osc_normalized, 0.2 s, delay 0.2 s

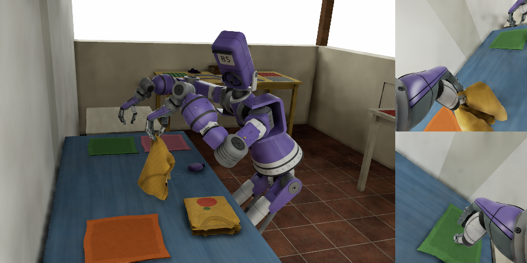R 584 -362 968, 0 0 -100, 100 -1 0, 24, tips 15 28 124, 21 66 126, 4 66 125, -13 67 122. L 515 169 1073, 0 0 -100, -91 41 0, 0, tips 16 -44 121, 20 -59 125, 3 -58 125, -13 -52 122. Base. Camera 746 1501 1560, -27 -91 -32, -96 27 5

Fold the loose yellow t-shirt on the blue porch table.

[0.000, 0.000, 0.000, 0.000, 0.000, 0.000, 0.51, 0.000, 0.000, 0.000, 0.000, 0.000, 0.000, 0.000, 0.000, 0.000, 0.000, 0.000, 0.000, -0.010, -0.024, 0.005, -0.001, 0.000, 0.175, 1.00, 0.000, 0.000, 0.000, 0.000, 0.000, 0.000, 0.000, 0.000, 0.000, 0.000, 0.000, 0.000, 0.000, 0.000, 0.000]
